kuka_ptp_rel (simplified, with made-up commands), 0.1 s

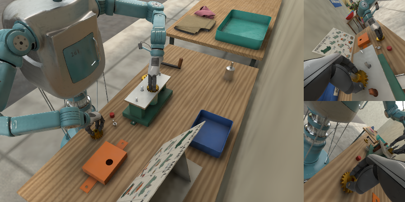R joints 20 56 -34 117 82 -68 -55, 341 -210 28, 0 0 -100, 0 100 0, 18, tips 15 27 124, 20 59 126, 4 60 125. L joints 82 41 -83 106 80 -53 -2, 478 78 147, -1 -1 -100, -41 91 0, 35, tips 15 -22 124, 21 -72 125, 4 -71 125. Torso joints 308. Base. Camera 851 -625 797, -34 64 -69, 88 48 1

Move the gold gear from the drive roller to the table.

R: GRIP(3.1)
L: GRIP(34.8)
